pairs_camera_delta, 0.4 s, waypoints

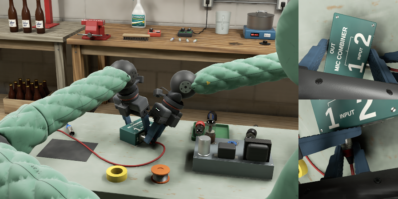R 4 128 1205, -50 84 20, 57 15 81, 18. L -39 88 1255, 20 79 58, 77 24 -59, 74. Camera 578, 1 -93 -36

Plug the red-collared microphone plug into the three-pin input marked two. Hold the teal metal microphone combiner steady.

R: position x=+2 y=+1 z=-1 rotation rx=+0.1 ry=+0.1 rz=-0.1 grip=-18 | L: position x=+1 y=+1 z=+0 grip=-14
